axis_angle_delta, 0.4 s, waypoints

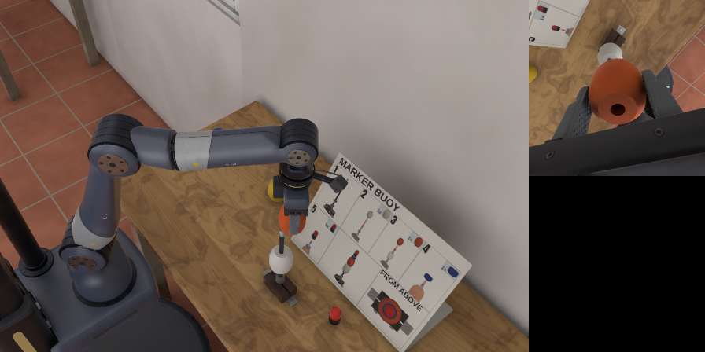R 417 -315 352, -1 0 -100, -62 -78 1, 57. Base. Camera -56 -819 1302, 40 51 -77, 79 -62 0

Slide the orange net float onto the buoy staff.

position: -0.2 2.7 -0.7; gripper: 4.7
base: 0.0 0.0 0.0
